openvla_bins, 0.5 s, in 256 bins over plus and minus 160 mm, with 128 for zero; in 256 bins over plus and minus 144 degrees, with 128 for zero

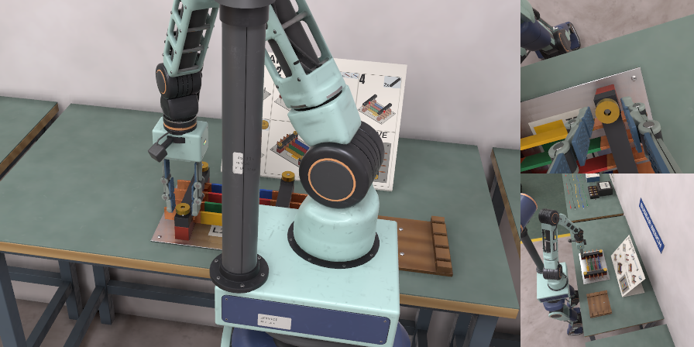R -159 60 1302, -4 83 55, -98 -13 13, 40. Base. Camera 860, 3 -84 -55

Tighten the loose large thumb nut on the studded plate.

128 128 128 130 82 98 75 128 128 128
